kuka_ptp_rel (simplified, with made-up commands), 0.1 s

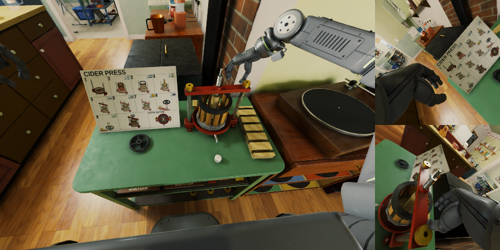R joints 109 54 -104 83 122 -62 -36, 573 -240 240, 0 0 -100, 50 86 0, 35, tips 16 19 104, 18 67 106, 3 66 105, -11 67 102, -23 68 92. L joints 121 80 -91 101 94 -81 11, 481 400 340, 0 -1 -100, -98 20 0, 20, tips 12 -23 105, 20 -55 106, 5 -56 105, -8 -33 56, -18 -33 50. Torso joints 617. Base. Head -6 52. Camera 128 -5 541, 62 -6 -78, -10 -99 0

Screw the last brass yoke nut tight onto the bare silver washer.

R: PTP_REL {A1 -0.24, A2 0.28, A3 0.29, A4 -0.79, A5 0.19, A6 -0.59, A7 -0.94}
R: GRIP(43.0)
R: SET_thumb({thumb_x -1.3, thumb_y -0.8, thumb_z -0.2})
L: PTP_REL {A1 0.02, A2 0.08, A3 0.02, A4 0.04, A5 0.02, A6 -0.02, A7 -0.03}
L: GRIP(20.3)
